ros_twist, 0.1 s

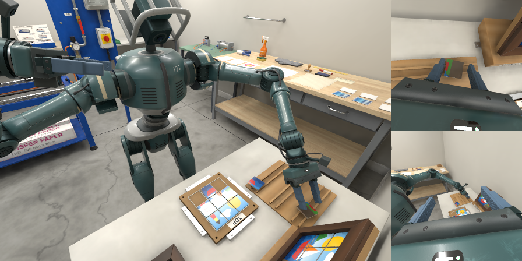R 358 -226 488, 31 94 -17, 94 -27 23, 110. L 668 249 58, 66 -13 -74, -18 -98 0, 54. Base. Camera 786 -275 603, -69 44 -57, 53 84 1

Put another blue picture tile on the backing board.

right_twist: {linear: {x: 0.000, y: 0.000, z: 0.000}, angular: {x: 0.00, y: 0.00, z: 0.00}}
right_gripper: {position: 0.110}
left_twist: {linear: {x: 0.002, y: 0.002, z: -0.006}, angular: {x: 0.00, y: 0.00, z: 0.00}}
left_gripper: {position: 0.054}
cmd_vel: {linear: {x: 0.000, y: 0.000}, angular: {z: 0.00}}
